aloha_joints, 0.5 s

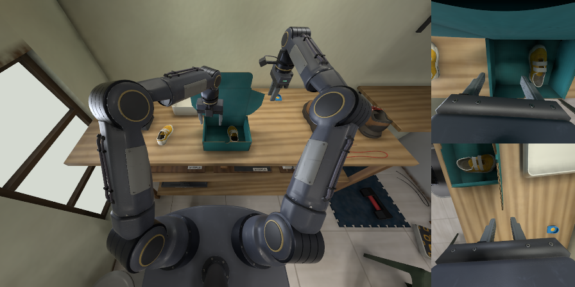R joints 2 45 12 40 -27 97 -86, 611 -269 211, 0 4 -100, 100 -1 0, 32. L joints -24 46 3 70 -21 74 29, 533 16 122, 0 0 -100, -10 -100 0, 80. Torso joints 405. Base. Camera 46 -2 628, 58 -1 -82, -1 -100 0
[-0.427, 0.803, 0.057, 1.227, -0.367, 1.289, 0.508, 0.72, 0.043, 0.788, 0.214, 0.692, -0.465, 1.694, -1.502, 0.29, 0.405, 0.000, 0.000, 0.000]

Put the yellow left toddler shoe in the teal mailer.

[-0.215, 0.664, 0.033, 1.350, -0.387, 1.235, 0.235, 0.72, 0.043, 0.788, 0.214, 0.692, -0.465, 1.694, -1.501, 0.29, 0.405, 0.000, 0.000, 0.000]
